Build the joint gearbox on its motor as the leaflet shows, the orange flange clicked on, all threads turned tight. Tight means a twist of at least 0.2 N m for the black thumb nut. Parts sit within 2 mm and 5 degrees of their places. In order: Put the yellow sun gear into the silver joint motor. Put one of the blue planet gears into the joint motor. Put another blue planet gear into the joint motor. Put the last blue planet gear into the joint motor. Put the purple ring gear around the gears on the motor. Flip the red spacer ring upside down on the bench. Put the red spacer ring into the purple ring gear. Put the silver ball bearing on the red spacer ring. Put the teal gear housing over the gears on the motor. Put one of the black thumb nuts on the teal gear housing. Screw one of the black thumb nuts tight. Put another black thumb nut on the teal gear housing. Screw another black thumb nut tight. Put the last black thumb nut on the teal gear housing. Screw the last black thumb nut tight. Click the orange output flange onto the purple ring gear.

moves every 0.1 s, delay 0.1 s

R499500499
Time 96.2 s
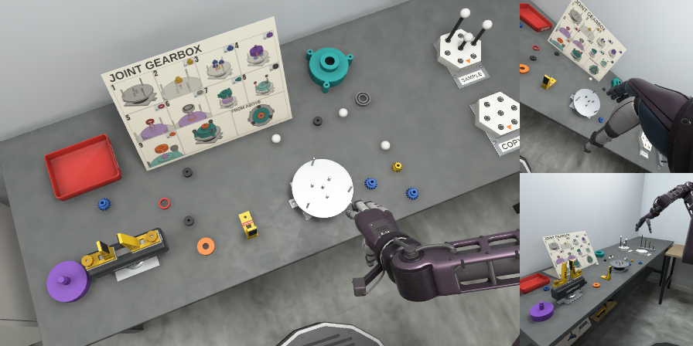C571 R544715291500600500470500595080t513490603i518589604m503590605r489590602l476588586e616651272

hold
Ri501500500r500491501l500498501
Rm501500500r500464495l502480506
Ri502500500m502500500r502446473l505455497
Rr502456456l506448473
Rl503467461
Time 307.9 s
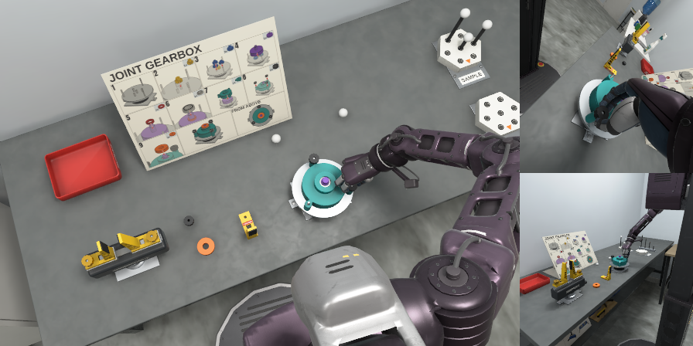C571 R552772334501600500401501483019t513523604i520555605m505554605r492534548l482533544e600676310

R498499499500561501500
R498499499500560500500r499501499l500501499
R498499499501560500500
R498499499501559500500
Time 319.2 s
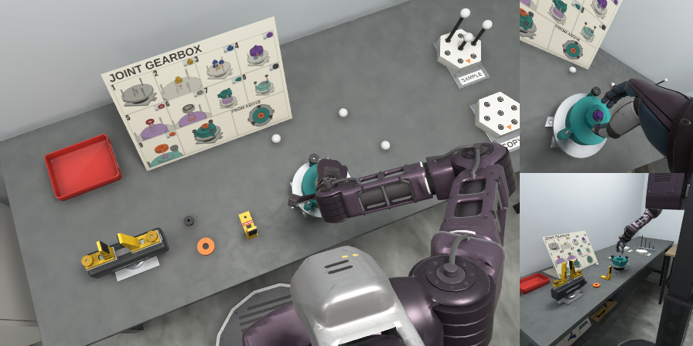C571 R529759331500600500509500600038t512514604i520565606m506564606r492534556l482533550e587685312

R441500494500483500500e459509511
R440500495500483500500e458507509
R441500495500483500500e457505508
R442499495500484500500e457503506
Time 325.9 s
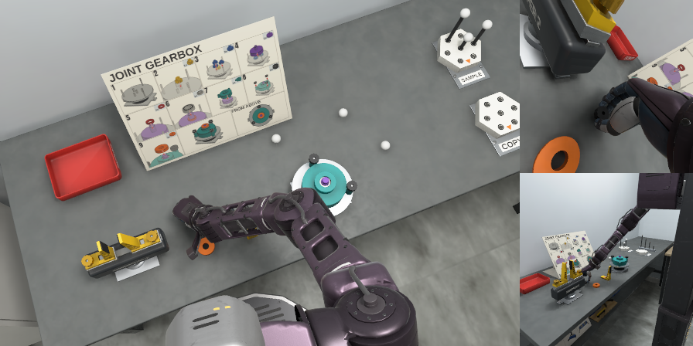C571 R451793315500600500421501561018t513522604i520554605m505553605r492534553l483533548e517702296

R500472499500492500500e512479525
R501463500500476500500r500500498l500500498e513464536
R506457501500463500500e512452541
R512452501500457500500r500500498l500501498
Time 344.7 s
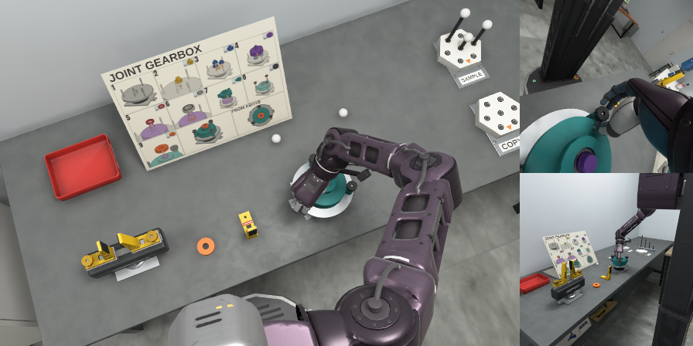C571 R526772322499600500444500417030t513517604i520561605m505560605r492534552l482534547e566680305

R499499500500439499500r500500502l500500501e457496520
R499499500500439499500r500500503l501499502
R499499500500439499500e466490515
R499499499500439499500l500500501
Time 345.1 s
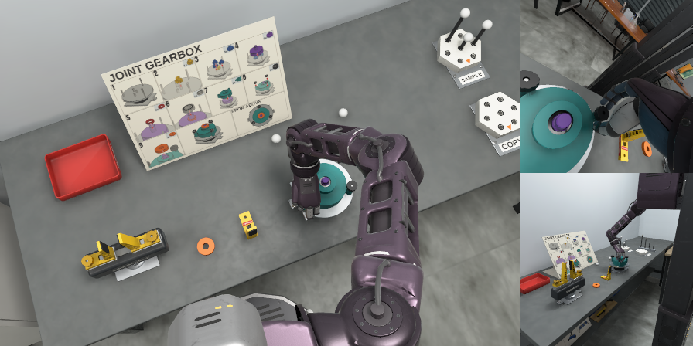C571 R526772322499600500523500403030t513517604i520561605m506560605r492534555l482533549e550680313

R500499500501439499500l500500501
R500499500501439499500
R499499499500439499500
R499499499500439499500
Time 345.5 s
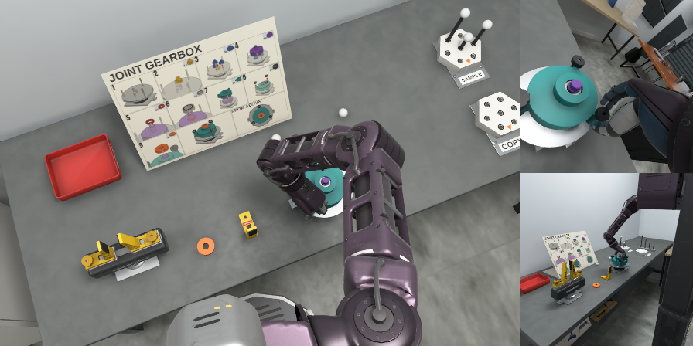C571 R526772323500600500588500452030t513517604i520561605m506560605r492534556l482533550e541676316

R499500499500440500500
R499500499500439500500t500505500i499496500m500496500
R499499499500441500500e502494502
R499499499500444500500i500496500m500496500e513498499
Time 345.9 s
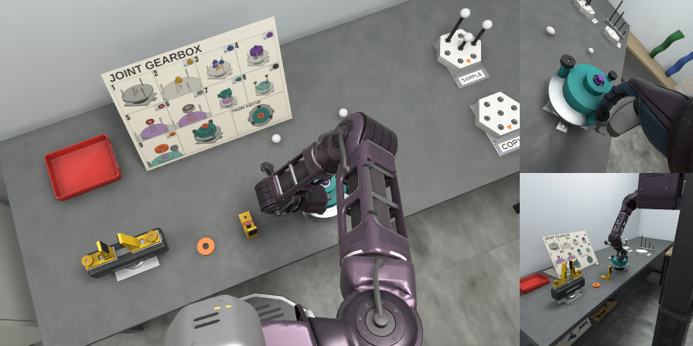C571 R526772323500600500594500535026t513519604i520559605m506559605r492534556l482533550e537672318

R499500499501463500500t500504500i500496500m500496500
R500500499501485500500t500504500i500496500m500501500
Rt499499500i500496500m500501500
Rt499504499i500499500m500498500
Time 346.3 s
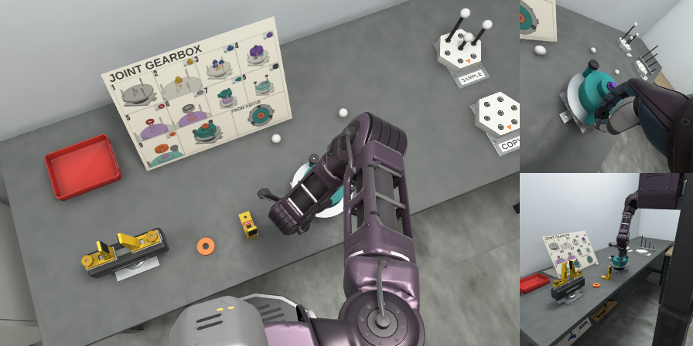C571 R526772323500600500571500571021t513522605i520555605m506557605r492534556l482533550e541671318

Rt500510497i499496498m499494498r500500498l500500498
Rt501511497
Rt501512497i499495499m500494498r500500497l501500498
R501500498t501512497i499495499l501500498
Rr500500498
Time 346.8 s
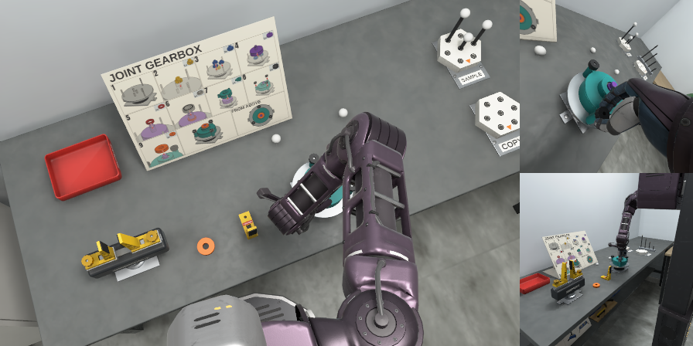C571 R526772323500600500571500570019t513523604i520554605m505556605r492534553l483533548e541672318

Rt501513496r499500498l500500498
R501500499t501515496i499494498m499494498r499500498l500500498
Rt501516495i499493498m499493497r500500498
Rt501517495i499492498m499492497r500500498l500500498
R501499499500512500500r500500498
R501499499500535500500m500493498r500501498l500501498
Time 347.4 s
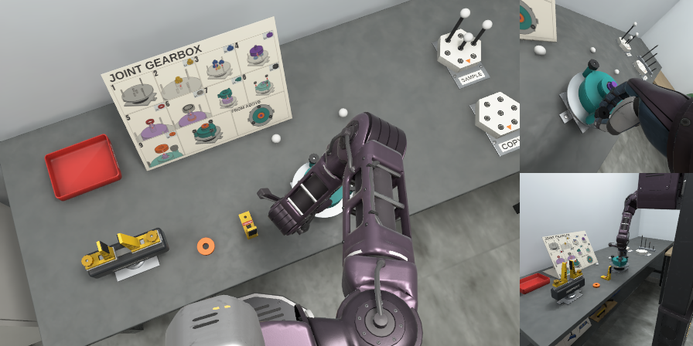C571 R526772323500600500571500570018t514523604i520554605m505555604r492534550l482533545e541672318

R501500499500553500500
R500500499500559499500
R501500499500561499500e498507497
R500500498500561500500r500501499l500501499
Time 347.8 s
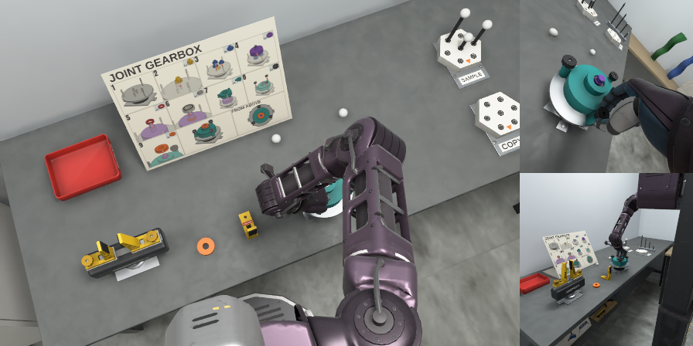C571 R526772323500600500598500517018t513523604i520553605m505554605r492534548l482534543e541675317

R500500498500561500500e501503498
R500500498500561500500
R500499499500560500500e510505496
R500499499500561501500
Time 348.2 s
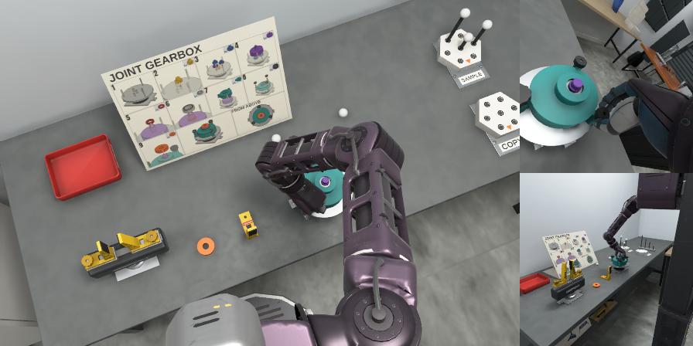C571 R526772323500600500579500438018t513523604i520553605m505554605r492535547l482535543e541677316

R499500499500560500500
R499500499500561500500
R499500499501561500500
R499500499501561500500
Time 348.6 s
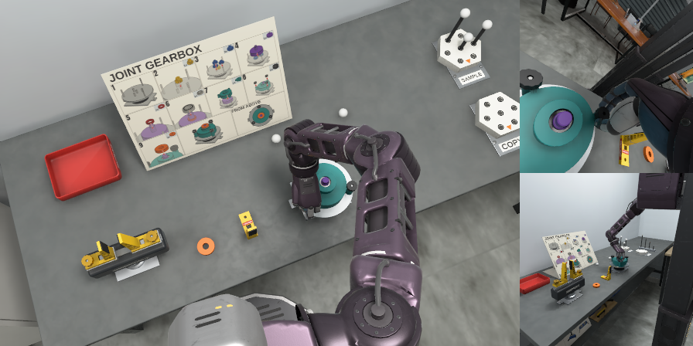C571 R526772322500600499507499400018t512523604i520553605m505555605r492535547l482535543e550679313

R500500499500560500500
R500500499500561501500
R499500500501560501500
R499500500501561500500
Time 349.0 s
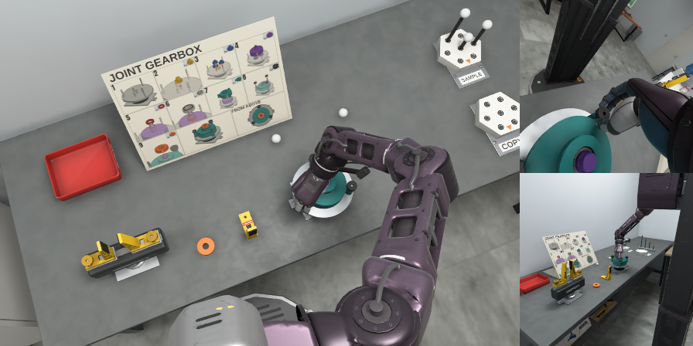C571 R526772322500600499431500428018t512523604i520554605m505555605r492535547l482535543e566679306

R500500500501560500500
R500500500501560500500
R499500500501560501500t501508498i499496499m500496499
R499500500500561501500t500499500i500499500m500499500
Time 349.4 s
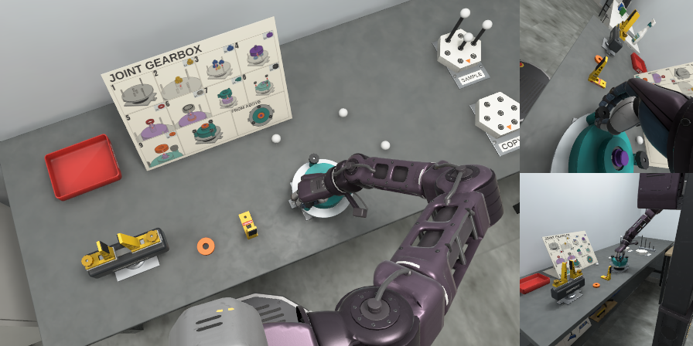C571 R526772322501600500400501503018t512524604i520554605m505555605r492535547l482535543e579676298

R499499500500536500500t500497500i500502500m500502500
R499500500501491500500t500496500i500504500m500504500
R499500500501455500500t500496500i500504500m500504500
R502500499500442499500
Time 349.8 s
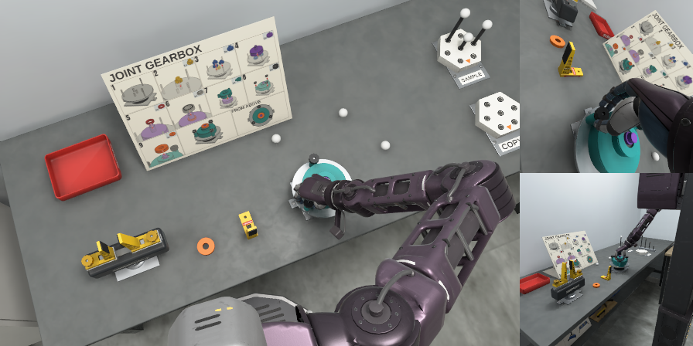C571 R525772322499600500411499546024t512520604i520556605m505557605r492535547l482535543e581673299

R501499499500440499500i500503500m500502500
R499499499500438500500r500500503l500499501e471510519
R498499500500439500500r500499503l500498504
R498499500500438500500r500499506l500499503
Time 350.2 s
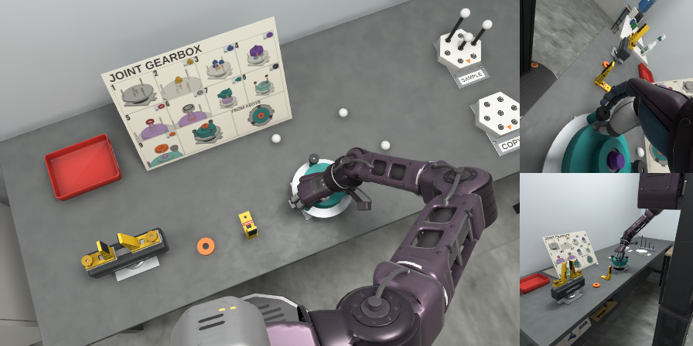C571 R527772322500600500405500467029t512518604i520560606m505560605r492535548l482535543e576679300

R499499499500439499500l501499505
R499499499500439499500r500499504
R499499500500439499500r500500502l500500503
R498499500500438499500e458495519
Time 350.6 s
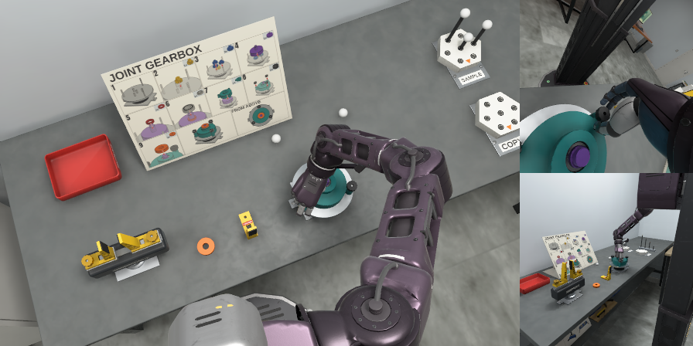C571 R526772322499600500461500408030t512518604i520561606m505561605r492534554l482533548e560681308

R499499500500438499500l500500501
R499499500500439499500r500500501
R500499499500439499500
R500499499501438499500
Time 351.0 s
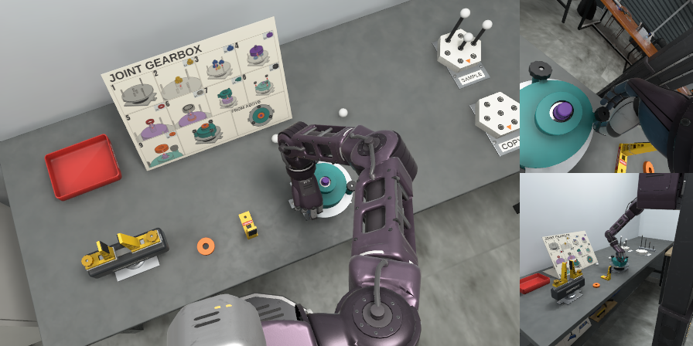C571 R526772322499600500543500410030t512518604i520561606m505561605r492534555l482533550e546679314

R500499499501438499500e482487509
R499499500500440499500
R498499500500440499500e492491505
R499499499500440500500
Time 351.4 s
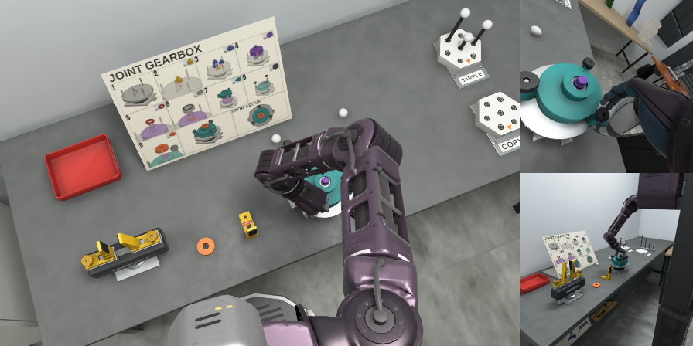C571 R526772323500600500596500472030t512518604i520561605m505561605r492534556l482533550e539675317

R500499499500440500500t500505500i500494500m500495500
R500500499500440500500e505495501
R499500499501453500500i500494500m500495500e512500498
R499499498501476500500t500499500i500494500m500495500
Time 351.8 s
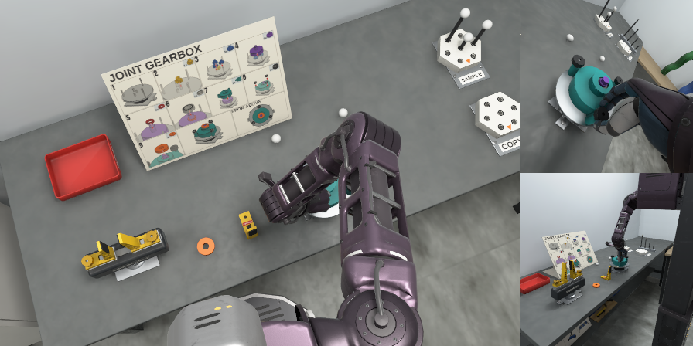C571 R526772323500600499584500554024t513520605i520557606m505557605r492534556l482533550e539672318

Ri500494500m500495500
Ri499499500m500494500
Rt500506499i499496499m500498499
R498500499500504500500t501513497i499493497m500496497r500500498l500500499
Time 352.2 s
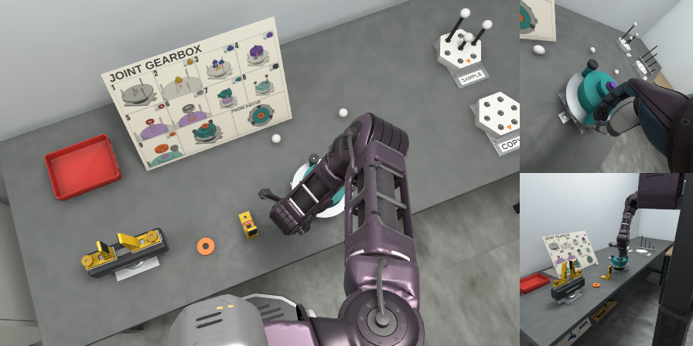C571 R526772323500600500571500571022t513519605i521554606m505553606r492534556l482533550e541672318

R499500499500523500500t502519495i499489496m500493495l500500498
R499500499500545500500t502515496i498490497r500500497l501500498
R499499499500558500500t503517496i498490497m500492497l501500498
R499499499500561500500t504517495r500500498l501500498e500509496
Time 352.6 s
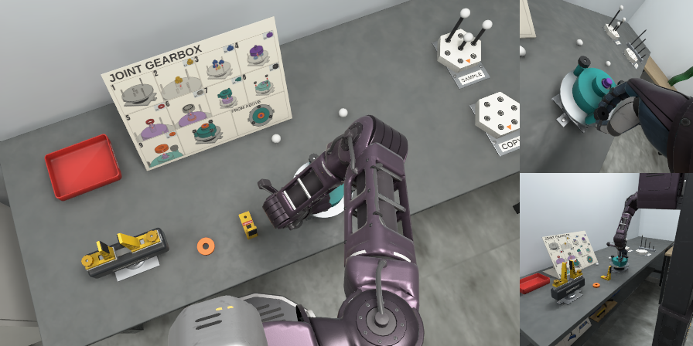C571 R526772322500600500588500547018t511521604i521553605m505552604r492534554l482533548e541674317

R499500500500562500500r499500498l500500498e497505498
R499500500500561500500r499500498l500500498
R499499500500561500500e502503498
R500499500500561500500t505517495i497489496r500500498l500500498
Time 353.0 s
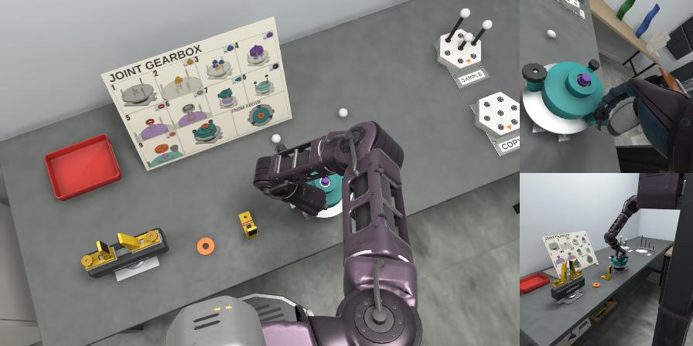C571 R526772322500600500594500466018t511522604i521553606m505553605r492534551l482533546e541677316

R500499501500561500500
R500500500500561500500
R500500500500561500500t506517495r500501498l500501499
R501499501500561500500
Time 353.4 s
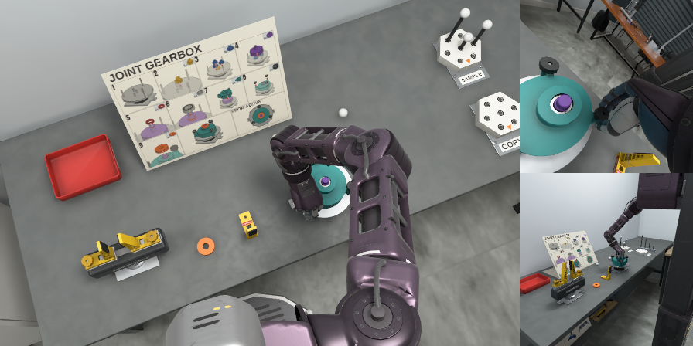C571 R526772322500600500537500407018t511522604i520553606m505552605r492534549l482533544e546679314

R501499500500561500500
R501500500501561500500
R502500500500561500500
R502499500500562500500
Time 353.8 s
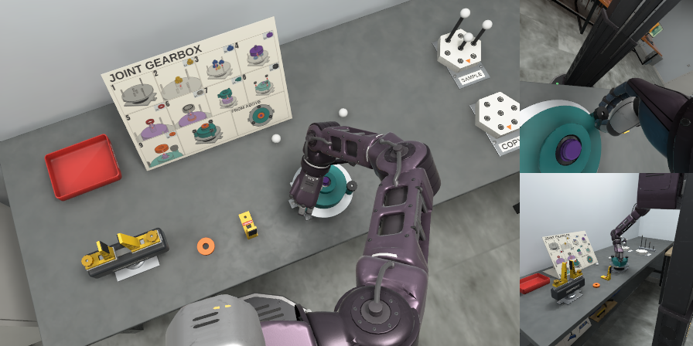C571 R525772322500600500457500410018t512522604i520553606m505552605r492535548l482534543e559680309

R502500499500561500500
R502500499500561500500
R502499498500562500500
R502500498500562500500t503513497i499491497m500495498r500501499l500501500
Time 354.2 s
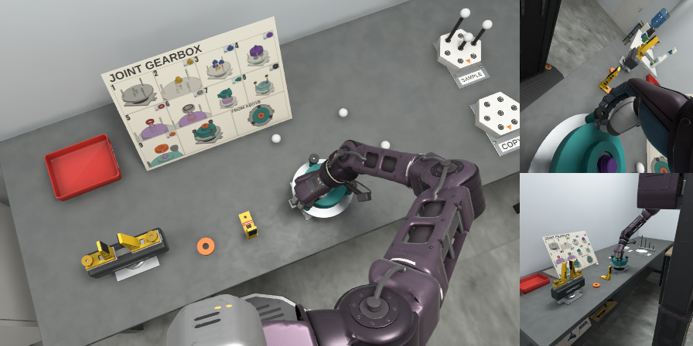C571 R525772323500600500404500471018t513522604i520553606m505552605r492535548l482534543e575678301

R501499498500561501500t501504499i500497499m500498499r500501500
R501499498500553501500t500499500i500501500m500501500r500499500l500499500e504489503
R500499498500515500500t500497500i499503500m500503500r500499500l500499500
R499500498500472499500t501495500i499505500m500505500
